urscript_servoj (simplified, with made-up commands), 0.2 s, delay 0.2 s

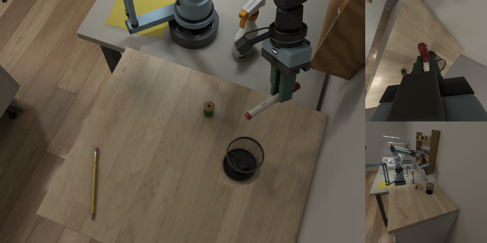R joints -8 -10 95 -10 64 -80, 399 26 155, 45 -9 -89, 89 3 45, 19. Camera 624 -293 809, -35 14 -93, 40 92 -1
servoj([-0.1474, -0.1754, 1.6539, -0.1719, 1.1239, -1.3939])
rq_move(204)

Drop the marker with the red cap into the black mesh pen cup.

servoj([0.0279, -0.1325, 1.5162, 0.0520, 0.9274, -1.0891])
rq_move(255)
